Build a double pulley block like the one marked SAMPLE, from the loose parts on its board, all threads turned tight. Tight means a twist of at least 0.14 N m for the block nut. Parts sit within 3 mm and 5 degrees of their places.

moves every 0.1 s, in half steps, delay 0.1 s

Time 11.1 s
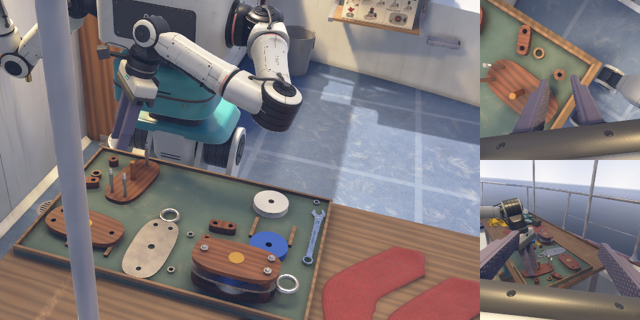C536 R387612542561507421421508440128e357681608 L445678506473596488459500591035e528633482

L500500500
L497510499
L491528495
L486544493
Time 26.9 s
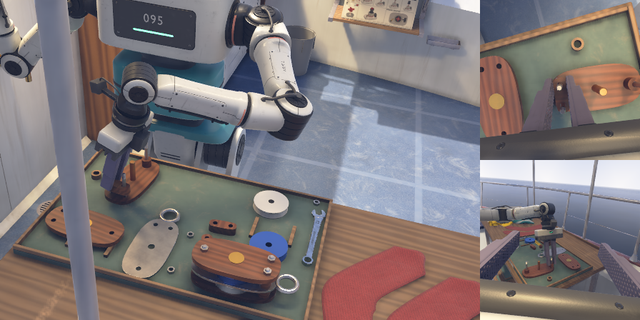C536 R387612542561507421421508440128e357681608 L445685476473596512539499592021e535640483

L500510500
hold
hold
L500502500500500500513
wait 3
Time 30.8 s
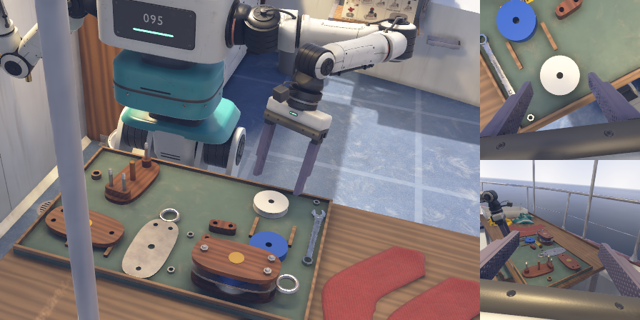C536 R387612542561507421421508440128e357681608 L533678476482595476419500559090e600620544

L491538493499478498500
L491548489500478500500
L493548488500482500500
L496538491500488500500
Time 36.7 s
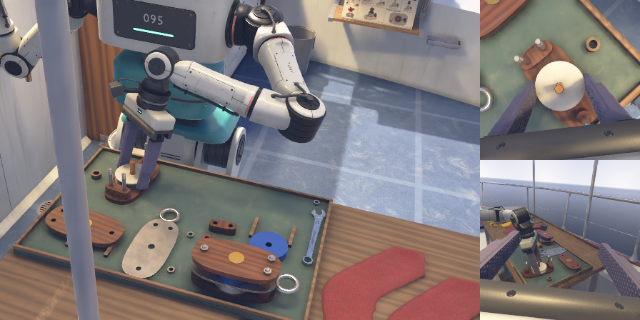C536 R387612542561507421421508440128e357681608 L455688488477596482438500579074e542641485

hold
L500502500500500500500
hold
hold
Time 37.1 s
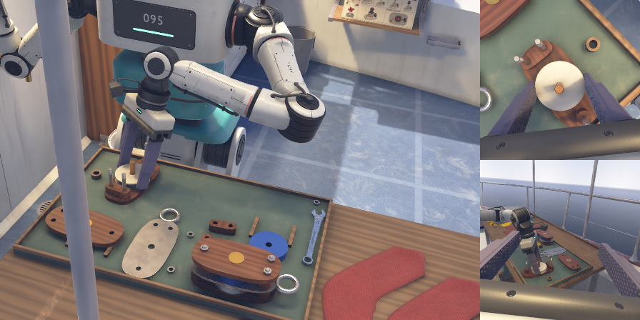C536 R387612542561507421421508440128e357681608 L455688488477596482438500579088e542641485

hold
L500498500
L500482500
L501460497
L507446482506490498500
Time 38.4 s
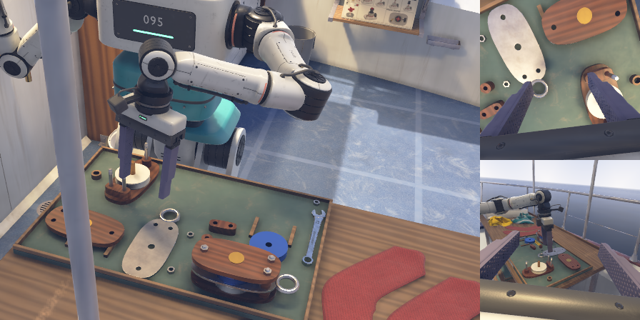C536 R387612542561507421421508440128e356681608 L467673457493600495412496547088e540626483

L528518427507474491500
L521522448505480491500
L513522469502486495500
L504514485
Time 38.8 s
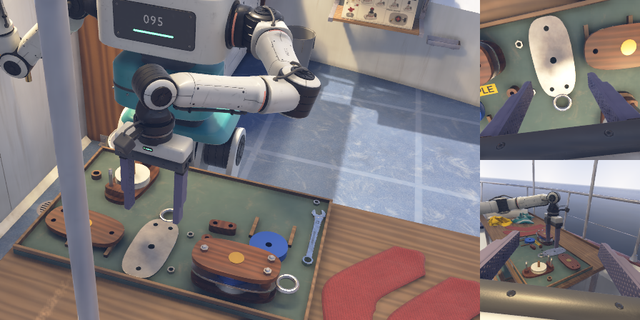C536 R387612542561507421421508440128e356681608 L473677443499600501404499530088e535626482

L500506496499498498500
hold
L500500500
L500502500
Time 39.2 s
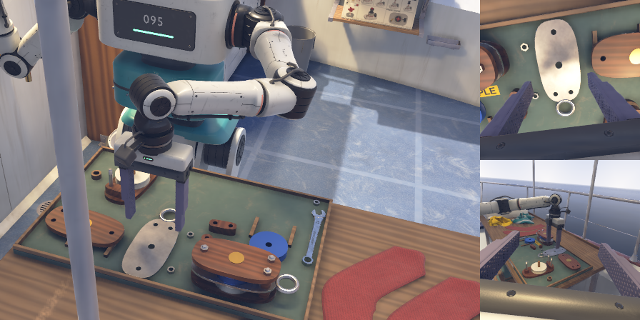C536 R387612542561507421421508440128e356681608 L473678442501600501404500528088e534626482

L500520500
L499540503
L501548502
L500548500
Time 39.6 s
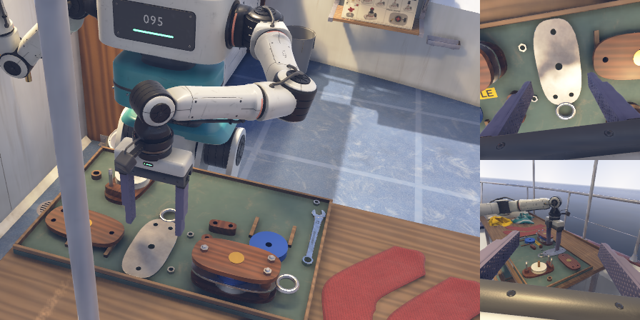C536 R387612542561507421421508440128e356681608 L473684442500600501404500528088e535629482

L500540500
L500528500
L500514500
hold
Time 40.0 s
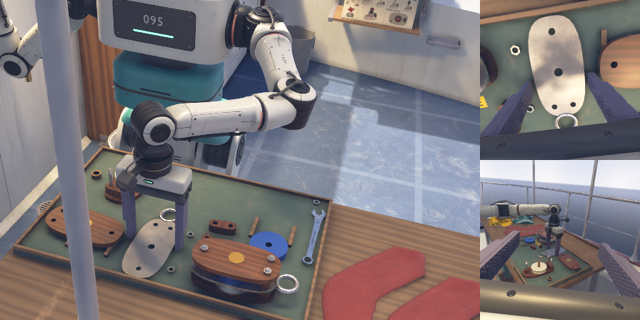C536 R387612542561507421421508440128e356681608 L473692442501600501404500528088e535632482

hold
L500500500500500500482
hold
hold
hold
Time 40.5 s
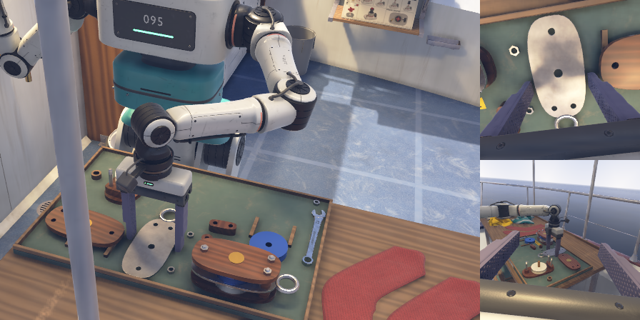C536 R387612542561507421421508440128e356681608 L473692442500600501404500528079e536632482

hold
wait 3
L500478500
L500458500
L497446499498508501500
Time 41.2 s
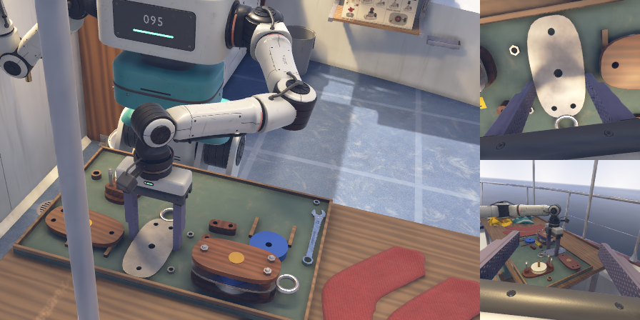C536 R387612542561507421421508440128e356681608 L473689442501600501404500528079e535631482

L498448501498518501500
L498462501500528500500
L498478501500534500500
L498486501501536502500
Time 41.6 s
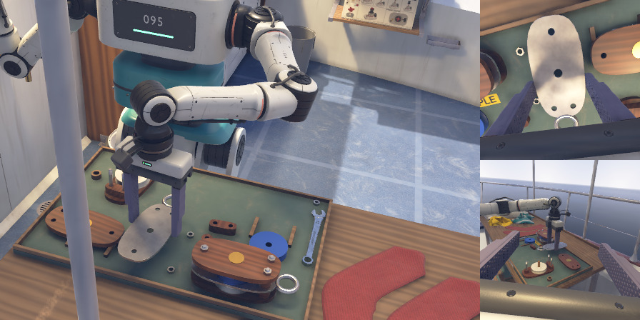C536 R387612542561507421421508440128e356681608 L473681443501600501410500543079e535627482

L499484503501536502500
L500484504500536500500
L500486504498536501500
L498488505500536500500
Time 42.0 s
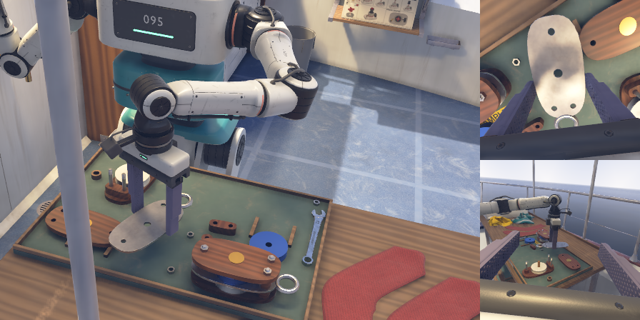C536 R387612542561507421421508440128e356681608 L473678443500600501426500567079e535626482

L498488505500536500500
L498488505500538500500
L498486505500536500500
L496486506500536500500
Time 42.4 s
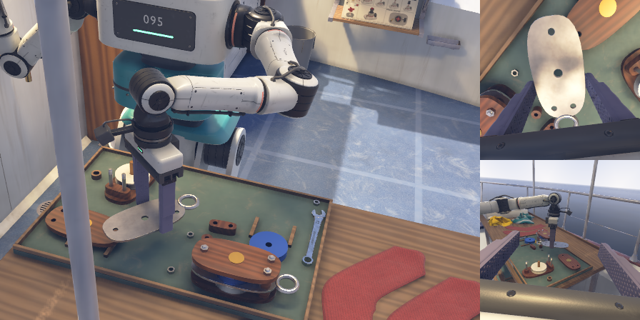C536 R387612542561507421421508440128e356681608 L472676444500600501448500585079e535624482

L497488508500536500500
L497490508500536500500
L497490508500536500500
L496490510500536500500
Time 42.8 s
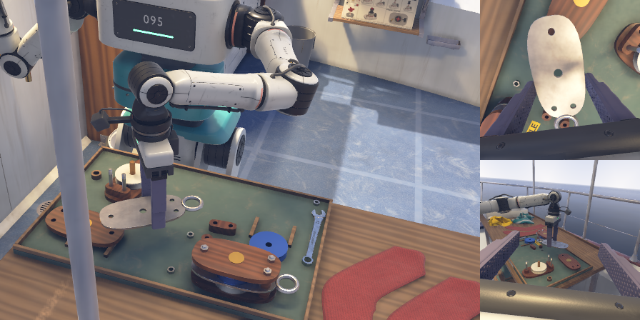C536 R387612542561507421421508440128e356681608 L472674446500600500474500597079e535624482

L496490510501536502500
L497492508501536502500
L497492508500536500500e505480502
L496492510500538500500e505476502
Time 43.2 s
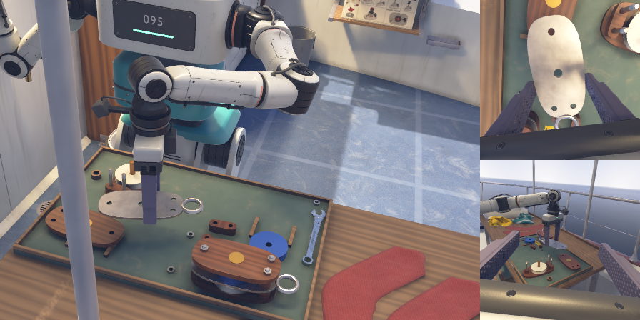C536 R387612542561507421421508440128e356681608 L471673448500600501503499600079e535622482

L496490510498538501500
L498494510500536500500
L498492510500536500500
L496492510500536500500
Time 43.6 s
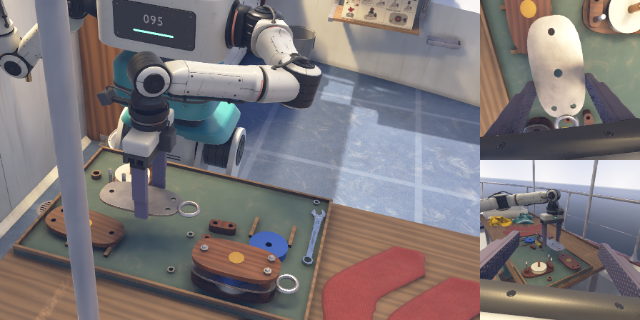C536 R387612542561507421421508440128e356681608 L470672450500600500531500595079e536620482

L496492510500536500500
L496494510500536500500
L496494510500536500500
L496494510500536500500
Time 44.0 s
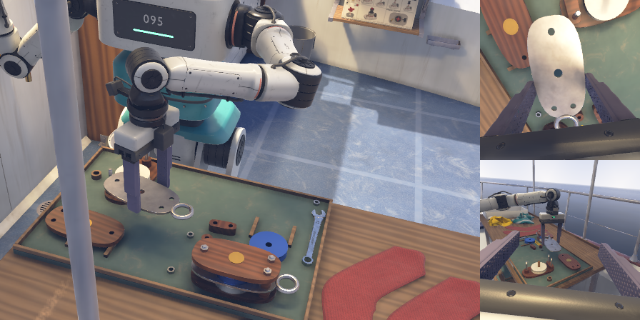C536 R387612542561507421421508440128e356681608 L469671452500600500557500582079e536620482

L496496510500536500500
L496496510500536500500
L496496510500536500500
L496494510500536500500
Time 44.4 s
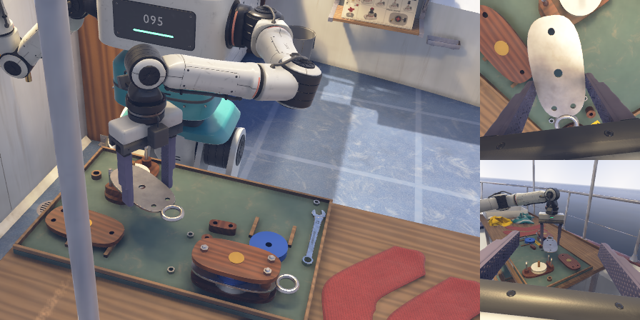C536 R387612542561507421421508440128e356681608 L468671454500600500578500563079e536620482

L496494510500536500500
L496496510500536500500
L497496512500536500500
L497496512500536500500
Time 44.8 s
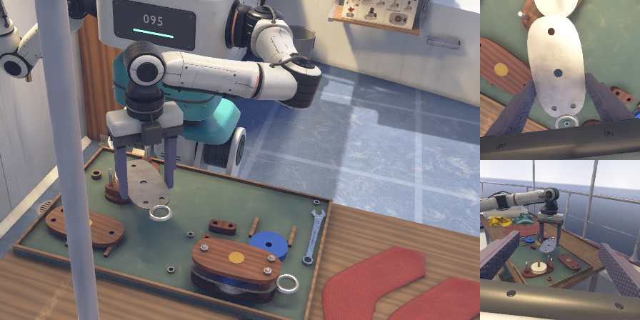C536 R387612542561507421421508440128e356681608 L467671457500600500593500538079e536620482

L496496510500536500500
L496496510500536500500e503492501
L496496510500536500500e501478502
L496496510500536500500e501478502
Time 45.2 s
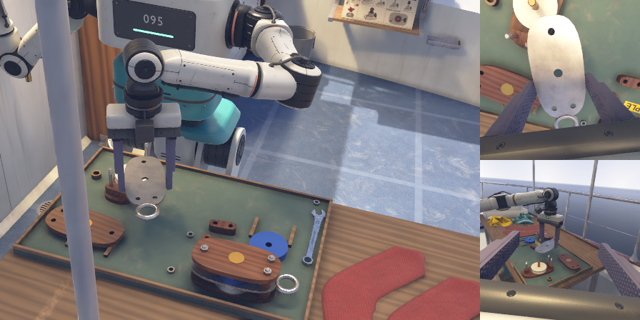C536 R387612542561507421421508440128e356681608 L466671459500600500600500510079e536618482

L496496510500536500500
L498496510500536500500
L498498510500538500500
L496498510500538500500
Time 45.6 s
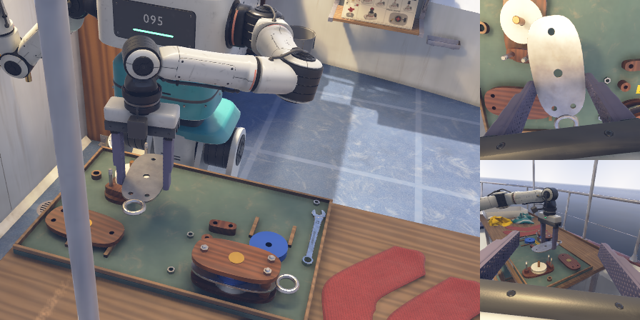C536 R387612542561507421421508440128e357681608 L465671461500600500598500481079e536618482

L496498510500534500500
L497496508500520500500
L499496503
hold
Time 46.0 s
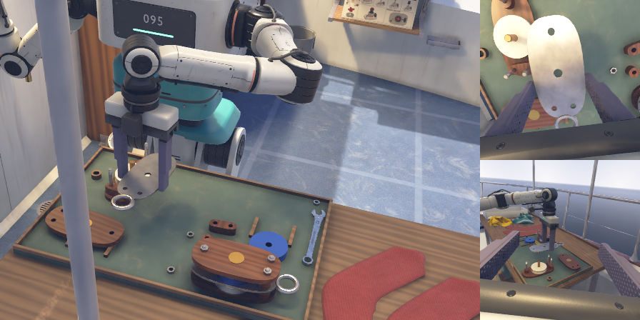C536 R387612542561507421421508440128e357681608 L465671463500600500592500462079e536618482

hold
L494496511
L487496525
L481496536
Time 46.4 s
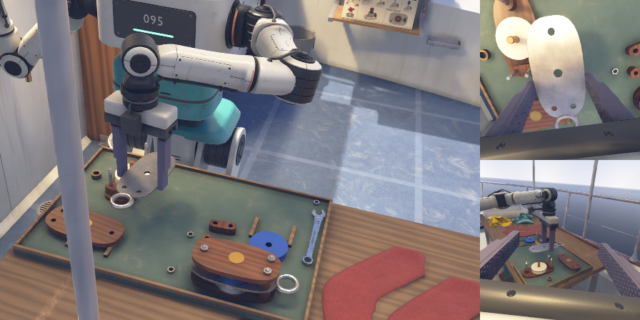C536 R387612542561507421421508440128e357681608 L463671465500600500592500462079e535618482

L476498545502500499500
L470498556
L466498562502502499500
L470498556
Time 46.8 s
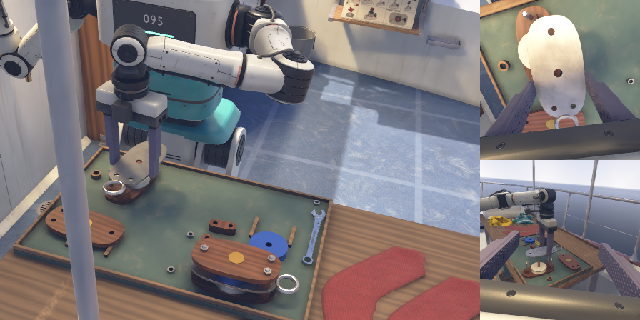C536 R387612542561507421421508440128e357681608 L457671477500600500592500461079e530618482

L478500544
L487506525503500501500
L494512511
L499512503
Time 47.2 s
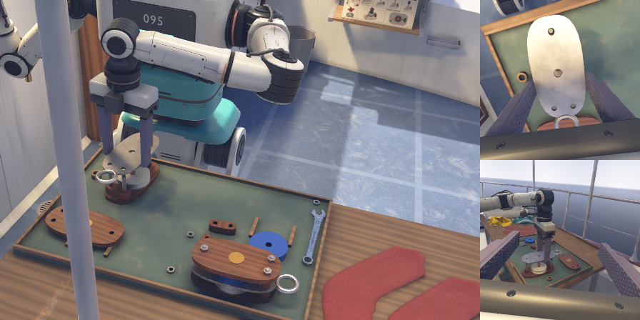C536 R387612542561507421421508440128e357681608 L453673484500600501592500461079e527619481

L500510500
L500510500
L500510500
L500512500
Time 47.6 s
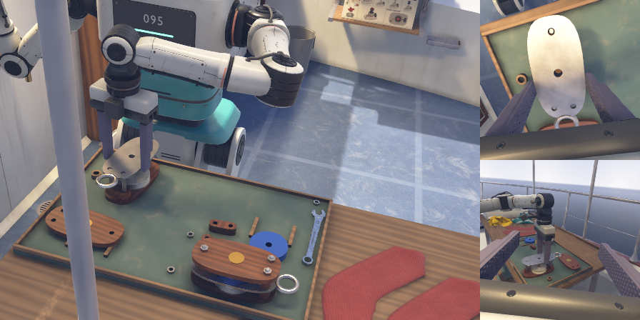C536 R387612542561507421421508440128e357681608 L453676484500600501592501461079e527620481

L500514500
L500516500
L500518500
L500520500
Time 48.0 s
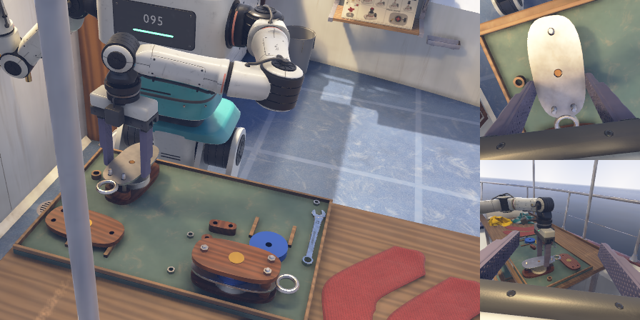C536 R387612542561507421421508440128e357681608 L453680484500600501592501461079e528622481

L500520500
L500518500
L500514500
L501508502
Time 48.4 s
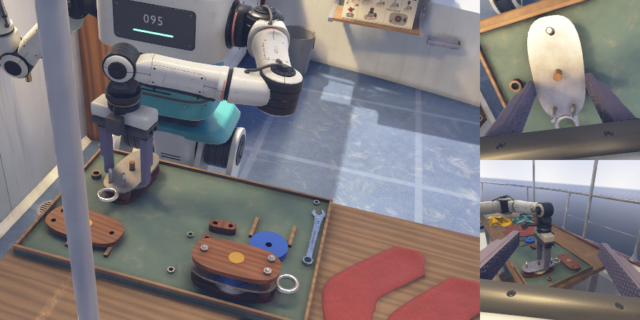C536 R387612542561507421421508440128e357681608 L453685484500600501592501461079e528625481

hold
hold
L500502500500500500513
hold
hold
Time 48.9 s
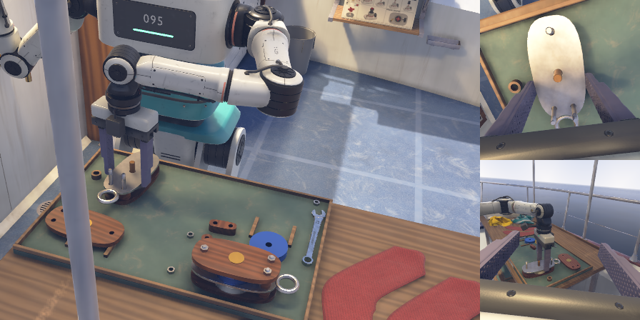C536 R387612542561507421421508440128e357681608 L453685484500600501592501461083e528625481

hold
L500488500
L500468500497498499500
L511450491495492498460
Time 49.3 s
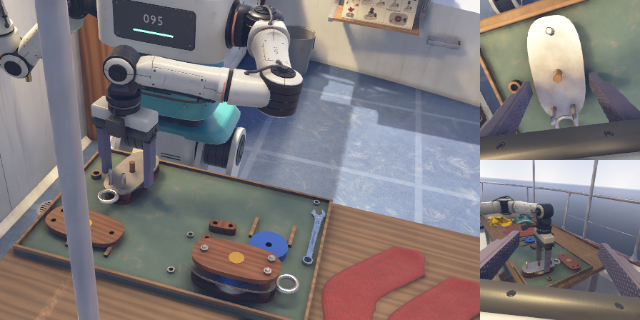C536 R387612542561507421421508440128e357681608 L453683484500600501592500461092e528623481

L530438474491486499460
L554444453487480501460
L572466439485478500460
L581488431485478500469
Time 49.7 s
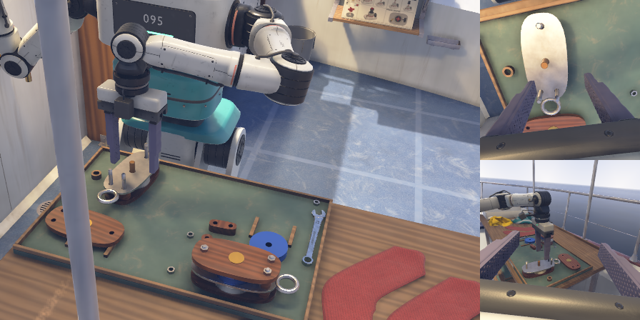C536 R387612542561507421421508440128e357681608 L462672476500600493596498473056e538617483

L584502427486476502500
L585512429484476503500
L583518430484478503500e572506526
L578520432486478502500
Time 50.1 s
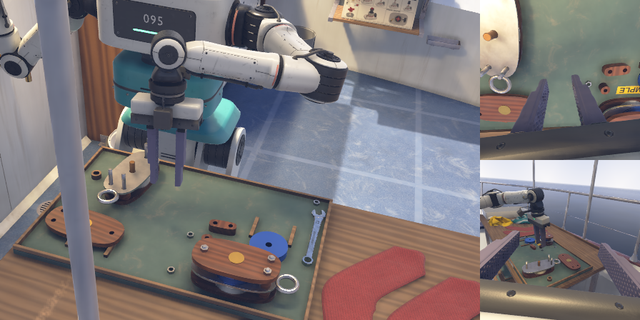C536 R387612542561507421421508440128e357681608 L481673460501598481600497491036e555619488

L573520436486480502500
L560520448488484503500
L543516464490488502500
L526510480494492501500
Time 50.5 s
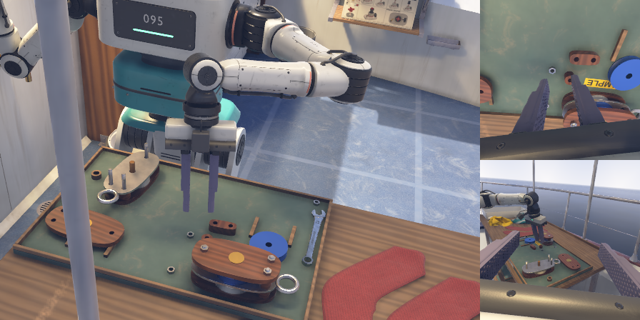C536 R387612542561507421421508440128e357681608 L496677448502596472600499505036e565622493

L509502492
hold
hold
hold
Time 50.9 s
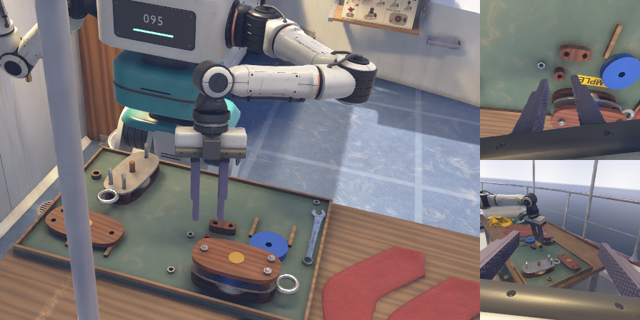C536 R387612542561507421421508440128e357681608 L498678446503596471600500507036e566622493

L499520494
L500538489
L503548486
L500548485
